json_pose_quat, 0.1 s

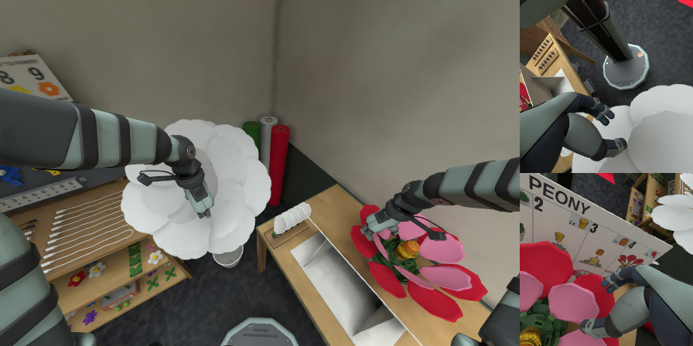R 403 -381 288, 1 -49 -87, 4 87 -49, 54, tips 13 6 105, 20 73 105, 5 72 106, -9 34 55. L 420 194 398, 39 32 -86, 62 60 51, 31, tips 13 -18 104, 20 -61 106, 5 -61 105, -8 -34 55. Base. Camera 135 3 826, 71 2 -71, 3 -100 0
{"right": {"position": [0.403, -0.381, 0.288], "rotation": [0.009, 0.019, 0.967, -0.256], "gripper": 0.054, "thumb": [0.013, 0.006, 0.105], "index": [0.020, 0.073, 0.105], "middle": [0.005, 0.072, 0.106], "ring": [-0.009, 0.034, 0.055]}, "left": {"position": [0.420, 0.194, 0.398], "rotation": [0.121, 0.382, 0.885, 0.235], "gripper": 0.031, "thumb": [0.013, -0.018, 0.104], "index": [0.020, -0.061, 0.106], "middle": [0.005, -0.061, 0.105], "ring": [-0.008, -0.034, 0.055]}, "base": [0.000, 0.000, 0.000]}

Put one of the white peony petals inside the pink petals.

{"right": {"position": [0.404, -0.404, 0.294], "rotation": [0.001, 0.054, 0.976, -0.213], "index": [0.020, 0.072, 0.105]}, "left": {"position": [0.421, 0.194, 0.398], "middle": [0.005, -0.061, 0.106]}}
